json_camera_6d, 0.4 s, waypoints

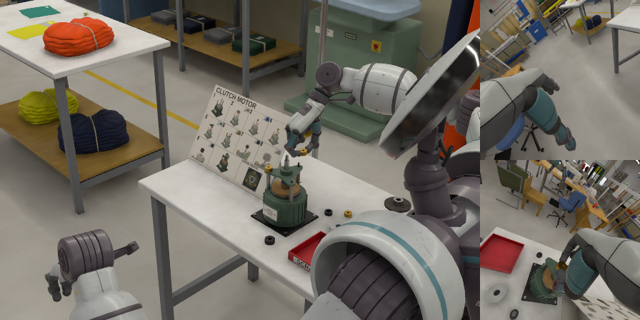R 191 -18 1882, 2 87 50, -86 26 -43, 7, tips 24 38 133, 27 76 135, 9 56 79. L -345 318 1311, 0 87 49, 69 36 -63, 119, tips 21 13 152, 30 -130 154, 6 -130 154. Base. Camera 1924, 0 -87 -49
{"right": {"position": [0.191, -0.018, 1.882], "rotation": [0.508, 0.421, -0.751, -0.861, 0.264, -0.434], "gripper": 0.007, "thumb": [0.024, 0.038, 0.133], "index": [0.027, 0.076, 0.135], "middle": [0.009, 0.056, 0.079]}, "left": {"position": [-0.345, 0.318, 1.311], "rotation": [0.727, -0.341, 0.595, 0.686, 0.356, -0.634], "gripper": 0.119, "thumb": [0.021, 0.013, 0.152], "index": [0.030, -0.130, 0.154], "middle": [0.006, -0.130, 0.154]}, "base": [0.000, 0.000, 0.000]}

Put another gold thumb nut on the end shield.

{"right": {"position": [0.154, 0.044, 1.872], "rotation": [0.576, 0.392, -0.717, -0.817, 0.293, -0.496], "gripper": 0.000, "thumb": [0.025, 0.046, 0.129], "index": [0.028, 0.066, 0.131], "middle": [0.009, 0.056, 0.079]}, "left": {"position": [-0.345, 0.318, 1.311], "rotation": [0.727, -0.342, 0.595, 0.686, 0.357, -0.634], "gripper": 0.119, "thumb": [0.021, 0.013, 0.152], "index": [0.030, -0.130, 0.154], "middle": [0.006, -0.130, 0.154]}, "base": [0.000, 0.000, 0.000]}
